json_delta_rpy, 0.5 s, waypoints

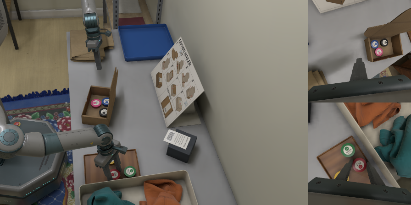R 708 -381 809, 21 -10 -97, -42 -91 0, 55. L 523 193 911, 18 -26 -95, -2 -97 26, 0. Base. Camera 837 -1083 2092, 0 67 -74, 99 9 9

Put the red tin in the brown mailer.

{"right": {"position": {"x": -27.0, "y": 31.1, "z": 50.2}, "grip": 0.39}, "left": {"position": {"x": 0.5, "y": 0.3, "z": 0.3}, "rotation": {"roll": 0.1, "pitch": 0.1, "yaw": -0.4}}, "base": {"forward": -0.1, "left": 0.0, "turn_left": 0.0}}
